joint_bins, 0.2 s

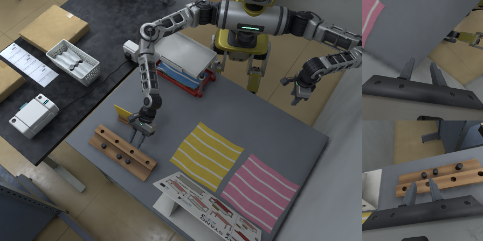R joints 102 48 -122 71 -120 44 -110, 662 -423 107, 65 -31 -69, -42 -91 1, 32. L joints 109 55 -91 114 106 -99 -30, 385 222 212, 0 0 -100, -100 -1 0, 41. Torso joints 336. Base. Camera 1080 -139 1236, -44 -8 -89, -17 99 -1

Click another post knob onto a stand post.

118 120 129 106 136 117 118 74 128 128 128 128 128 128 128 94 128 128 128 128
